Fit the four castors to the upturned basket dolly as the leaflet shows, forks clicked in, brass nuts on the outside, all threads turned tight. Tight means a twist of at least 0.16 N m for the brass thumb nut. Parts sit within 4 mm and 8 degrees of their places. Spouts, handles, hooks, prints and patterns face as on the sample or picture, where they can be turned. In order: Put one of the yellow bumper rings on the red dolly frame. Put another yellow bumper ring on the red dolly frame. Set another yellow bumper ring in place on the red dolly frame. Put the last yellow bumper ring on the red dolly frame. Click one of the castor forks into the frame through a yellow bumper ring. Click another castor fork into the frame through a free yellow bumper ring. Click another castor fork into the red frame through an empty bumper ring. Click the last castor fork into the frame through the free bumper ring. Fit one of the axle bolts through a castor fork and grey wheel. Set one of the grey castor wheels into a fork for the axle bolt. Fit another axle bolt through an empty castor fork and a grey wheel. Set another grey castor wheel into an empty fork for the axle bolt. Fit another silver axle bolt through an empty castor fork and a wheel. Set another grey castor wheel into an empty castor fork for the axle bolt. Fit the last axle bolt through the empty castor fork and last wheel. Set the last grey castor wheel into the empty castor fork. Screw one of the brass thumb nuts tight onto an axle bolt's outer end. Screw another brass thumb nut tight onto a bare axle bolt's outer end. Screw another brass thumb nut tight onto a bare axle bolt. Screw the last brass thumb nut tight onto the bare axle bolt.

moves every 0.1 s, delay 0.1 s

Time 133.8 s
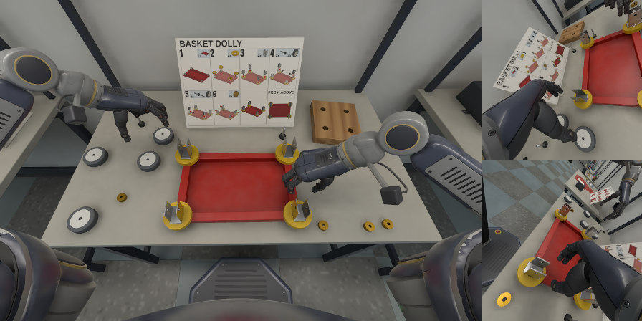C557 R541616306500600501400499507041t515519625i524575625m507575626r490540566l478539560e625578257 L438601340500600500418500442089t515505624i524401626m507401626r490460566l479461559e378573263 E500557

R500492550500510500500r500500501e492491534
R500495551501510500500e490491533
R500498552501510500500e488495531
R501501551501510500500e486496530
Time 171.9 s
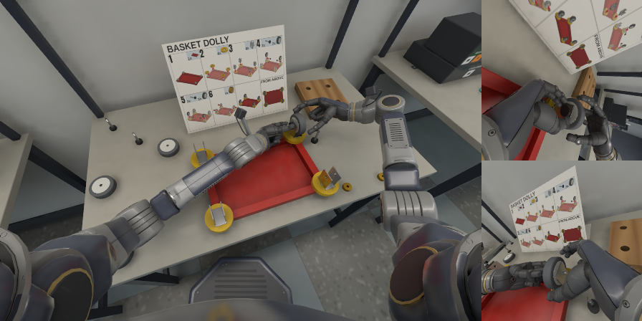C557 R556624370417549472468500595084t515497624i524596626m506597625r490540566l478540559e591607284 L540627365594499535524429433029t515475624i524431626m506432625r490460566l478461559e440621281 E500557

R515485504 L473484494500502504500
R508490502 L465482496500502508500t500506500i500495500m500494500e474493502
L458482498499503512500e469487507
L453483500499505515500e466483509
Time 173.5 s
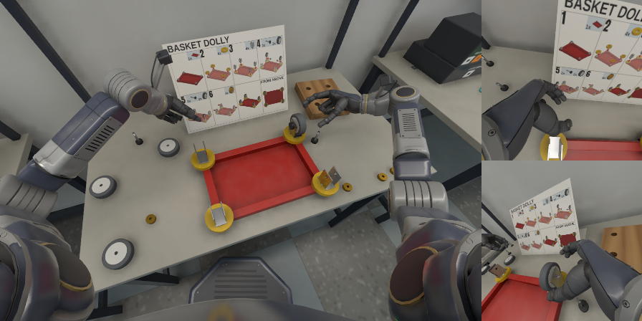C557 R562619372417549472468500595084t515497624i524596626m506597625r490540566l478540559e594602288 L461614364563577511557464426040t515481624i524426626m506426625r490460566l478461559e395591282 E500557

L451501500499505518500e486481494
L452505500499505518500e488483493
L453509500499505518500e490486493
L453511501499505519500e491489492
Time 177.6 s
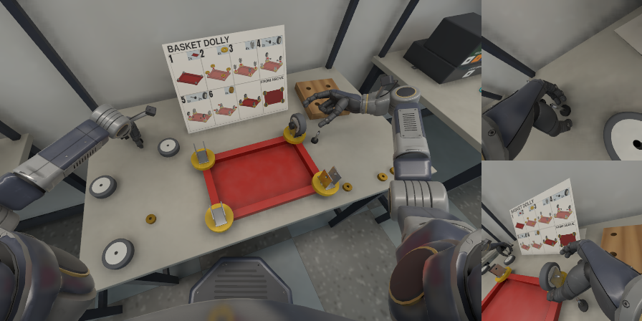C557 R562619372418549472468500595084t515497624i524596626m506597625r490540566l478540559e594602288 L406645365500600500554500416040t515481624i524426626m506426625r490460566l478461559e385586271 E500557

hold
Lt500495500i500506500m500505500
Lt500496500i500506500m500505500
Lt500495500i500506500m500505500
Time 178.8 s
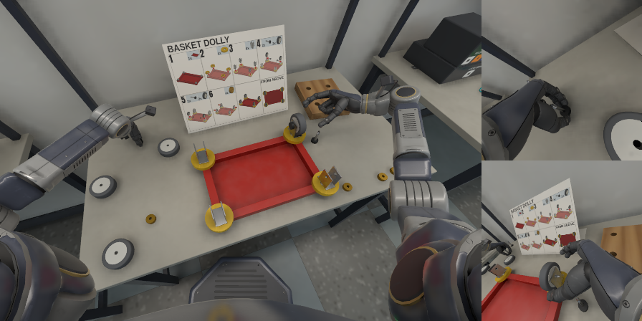C557 R562619372417549472468500595084t515497624i524596626m506597625r490540566l478540559e594602288 L406645365500600500554500416019t515472624i524438626m506437625r490460564l479461558e385586271 E500557

Li498510497
Lr500500497l500500498
Lr500500497l500500498
R500498499t500505500i500496500m500496500 L500500499
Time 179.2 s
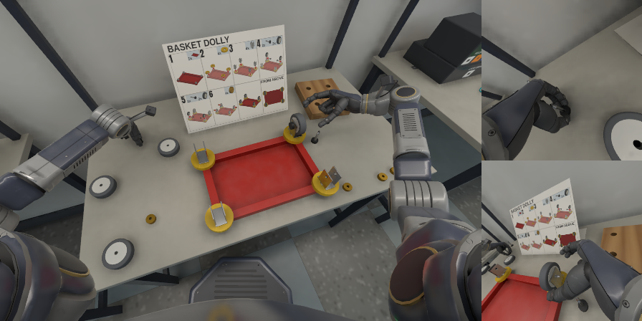C557 R562619372417549472468500595084t515497624i524596626m506597625r490540566l478540559e594602288 L406645365500600500554500416018t515471624i524438626m506438625r490460561l479461555e385586271 E500557

R499494498498501500500t500512500i500489500m500488500 L500497499r500499497l500499498
R499488498496502500500t500512500i500489500 L500493499
R499478497493503501500t500512500i500489500m500488500 L500484499
R500467496490504502500t500511500i500489500m500488500 L499475499501501498500r500499499l500499499
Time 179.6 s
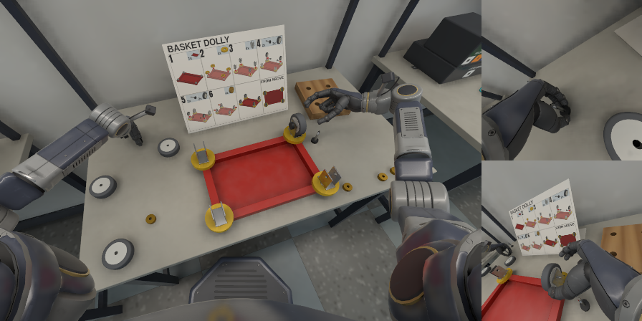C557 R562616372417548472470503595065t515506624i524587626m506587626r490540566l478540559e595602287 L406644365500600500554500416018t515471624i524438626m506438625r490459557l479460553e385586271 E500557

R500458495486506502500t500501500i500498500m500496500 L499465499502502496500e492486495
R499453494484507502500t501512499i499494500m500494499r500500499l501500499 L498457498503503493500e490483491
R498451494483507502500t500501500i500496500m500496500r499500500l501499500 L499451498505505490500r499499499l500499499e490484487
R498450494483507503500t500503500i500495500m500496500r500500501 L498448498506506488500e491488485
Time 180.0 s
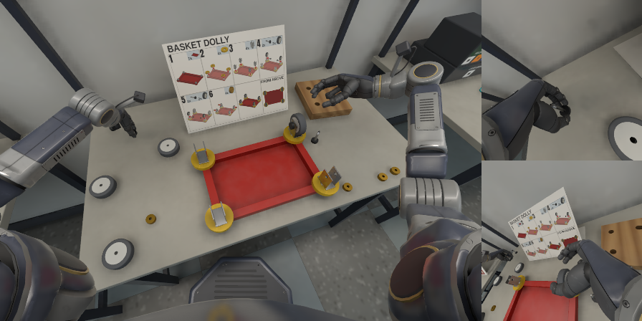C557 R561599370413541471477521595049t515514624i524580626m506578625r490540566l478540559e598598288 L406630365506600503552499414018t515471624i524438626m506438625r490459557l478459552e382580268 E500557

R499450494483508503500t500509499i500494499m500495499r500500499 L497447498506507488500e492489486
R498451494483508503500t502528493i499486497m499487496r500500497l500501498 L498448498507507487500e493488488
R496456489483507503500t500504500i500497500m500498500r500500499l500501500 L502451497507506487500
R494464483483507503500t499492501i501504500m500504501r500500501l500500501e509484501 L508457495506506487500
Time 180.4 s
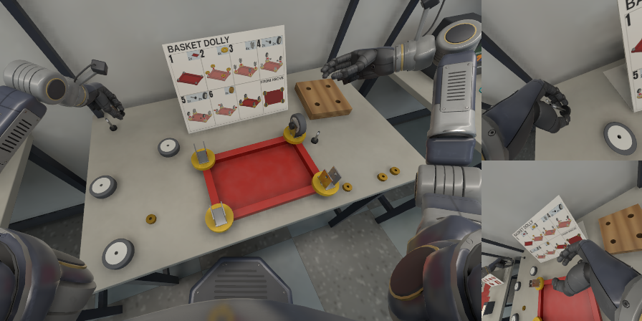C557 R561577368409530472487544589027t516528623i523570625m506570624r490540565l479539559e602589291 L406608365525596511543499410018t515471624i524438626m506438625r490458556l478458551e378575262 E500557

R491475474483507503500i501508501 L519469491506507487500
R487485465483507503500 L529480488507507486500
R483493458483507503500 L539491485507506486500
R482498454483507503500 L546497483506506487500e506524490
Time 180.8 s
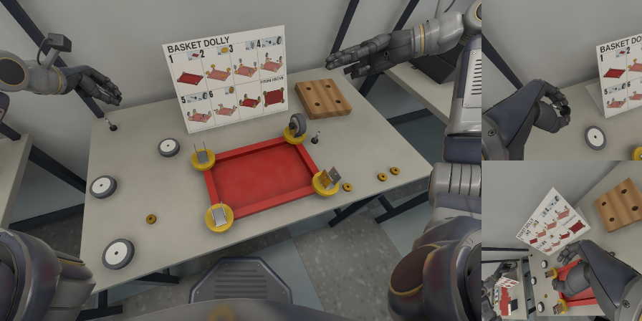C557 R557566360405521475493562578037t515521624i524573625m506573625r490540566l479539560e606587288 L412594363542589516535500406018t515471624i524438626m506438625r490458556l478458551e378577258 E500557

R482501453483507502500e510513475 L548501481506507487500e508525490
R482503453483507502500e513508472 L549501481506507487500e510528491
R483509457483507503500e507512475 L549501481507506487500e513530492
R485516464483507503500e500518478 L549501482507506487500e516530492
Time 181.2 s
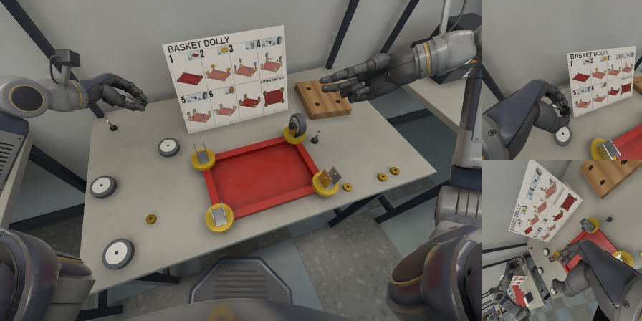C557 R548565338402511483500582558039t514520624i524574625m506574625r490540566l479539560e610593277 L436593355563576519525504403018t515471624i524438626m506438625r490458556l478458551e382589253 E500557

R489527473483507503500e496522477 L549501482506507486500e518530493
R493537481483506503500e498519471 L548501482506507487500e521530494
R494543486484506503500e495520471 L548501482506507487500e523531493
R494543489485506502500e489522475 L549501482507507487500e526530493
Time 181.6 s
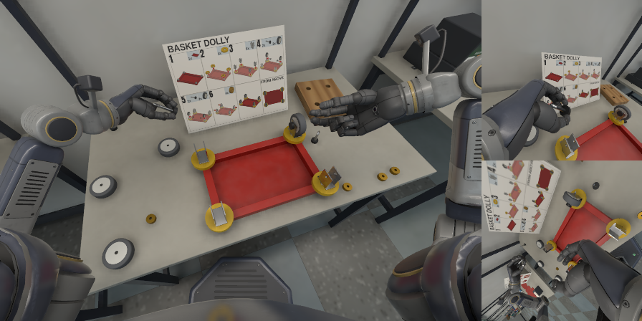C557 R543576327400504492501594535039t514520624i524574625m506574625r490540566l479539560e610602266 L458593347578560519516509402018t515471624i524438626m506438625r490458556l478458551e389602250 E500557

R493536492487505501500 L549502482507506487500e529530493
R491527494491504501500 L549501482506506487500t501482495r500499500e531528492
R491515496495502500500 L549501483506507487500e532525492
R493506498 L549502483507507487500e531522492
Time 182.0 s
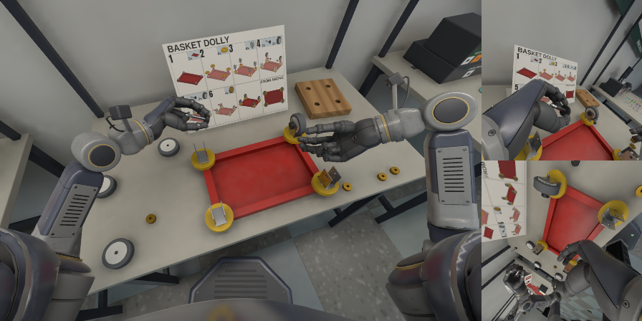C557 R539592324400500500500599516039t514520624i524574625m506574625r490540566l479539560e604611257 L480593340590541515509516402018t514471624i524438626m506438625r490458556l478458551e402615246 E500557

R496502499499500500500 L549502482507506487500e528519492
L549501482506506487500e524514495
L548501483506507487500e517509501
L548502483506507487500e510505509
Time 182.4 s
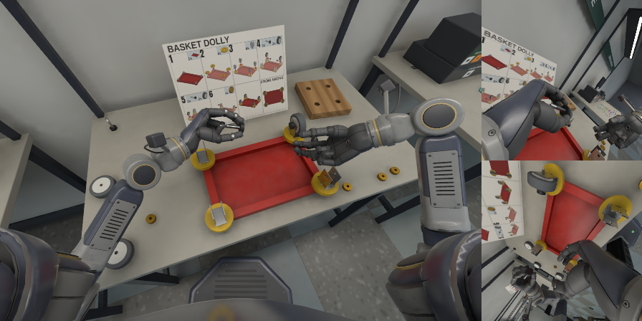C557 R537594323400499501500599514039t514520624i524574625m506574625r490540566l479539560e603612257 L502593332597522509504525403018t514471624i524439626m506437625r490457556l478458551e414623243 E500557

L543502484506506488500e508504512
L536502487505504491500e519508505
L525502491503503494500e527510495
L515500494502502496500e524509491
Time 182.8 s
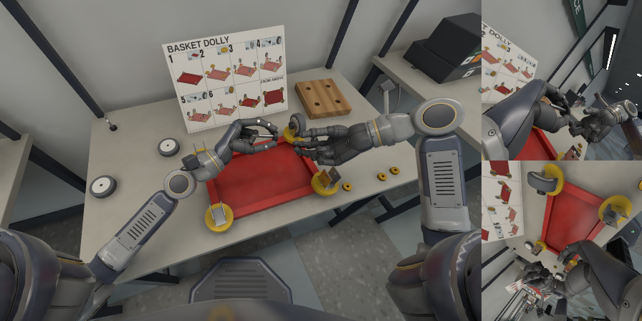C557 R537594323400500501500599514039t514520624i524574625m506574625r490540566l479539560e603612257 L521593326600504501500533405018t514471624i524439626m506437625r490457556l478458551e420626246 E500557

L506499497e513505495
Le504502498
hold
hold
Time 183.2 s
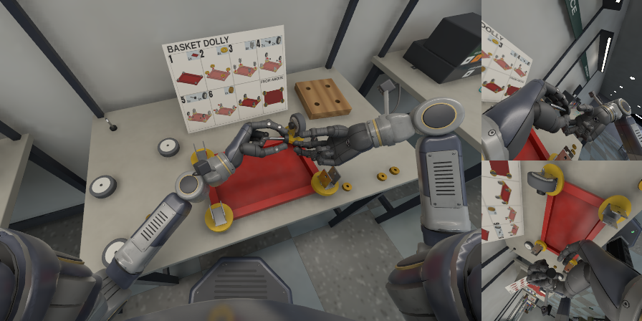C557 R537594323400500501500599514039t514520624i524574625m506574625r490540566l479539560e603612257 L525593324600500500500534406018t514471624i524439626m506437625r490457556l478458551e427629244 E500557

hold
hold
L499500498
L498500498
hold
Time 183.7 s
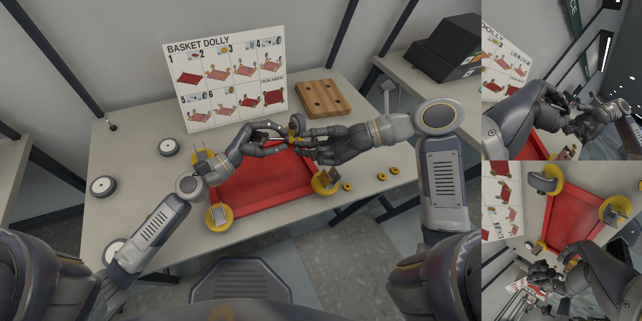C557 R537594323400500501500599514039t514520624i524574625m506574625r490540566l479539560e603612257 L525593324600501500499534406018t514471624i524439626m506437625r490457556l478458551e427628244 E500557

hold
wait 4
R497499499
R493499500
R488499500500500502500 Lt503482495
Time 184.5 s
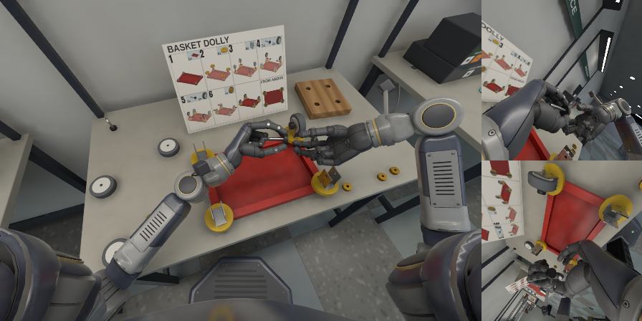C557 R537594323400500501500599514039t514520624i524574625m506574625r490540566l479539560e603612257 L525593324600501500499534406018t514471624i524439626m506437625r490457556l478458551e426628244 E500557

R486499500
R486499500
R488499499500500501500
R491499499
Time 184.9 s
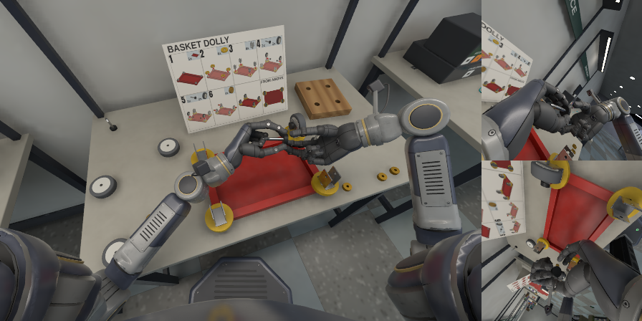C557 R531593324400498500498599514039t514520624i524574625m506574625r490540566l479539560e601613259 L525593324600500500500534406018t514471624i524438626m506437625r490457556l478458551e426628244 E500557

R494499499
hold
R499500499
Rt501504500i500497500m500496500
Rt501505500i500496500
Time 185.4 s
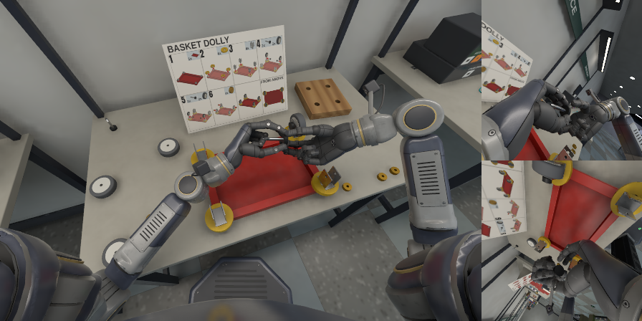C557 R529593324400497501497599514039t514520624i524574625m506574625r490540566l479539560e600613259 L525593324600500500499534406018t514471624i524438626m506437625r490457556l478458551e426628244 E500557

Rm500496500
Rt500504500i500496500m500496500
Ri500496500m500496500
Rt500503500m500496500
